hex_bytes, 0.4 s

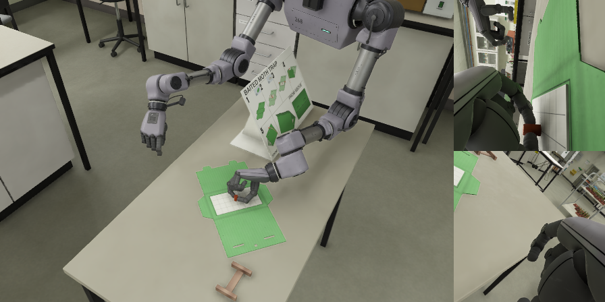R -224 865 970, -1 99 -14, -11 -14 -98, 29, tips 15 16 108, 24 76 110, 5 44 74, -11 40 66, -27 38 60. L 29 907 786, -52 66 -55, 83 24 -49, 3, tips 15 -32 109, 22 -55 110, 5 -45 63, -12 -43 56, -28 -40 51. Base. Camera 921, 1 67 75, 100 -1 0

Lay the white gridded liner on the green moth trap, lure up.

8008027F0800800800B2D8008008008008008008008008008008008008008008007EF7F97EF800800800EDB7FF82D8028027D1806800800800800800800800800800800800800
